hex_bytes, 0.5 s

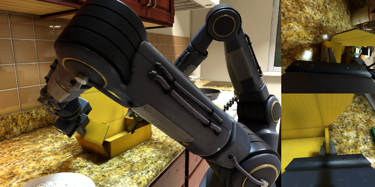R -43 313 886, -52 74 42, 62 0 78, 9. L -202 251 690, 1 71 70, 48 -62 62, 4. Base. Camera 341, 0 19 98, 100 2 0

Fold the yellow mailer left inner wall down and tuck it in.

800800800800800800FFF7BC8848A683D7FB83282C800800800
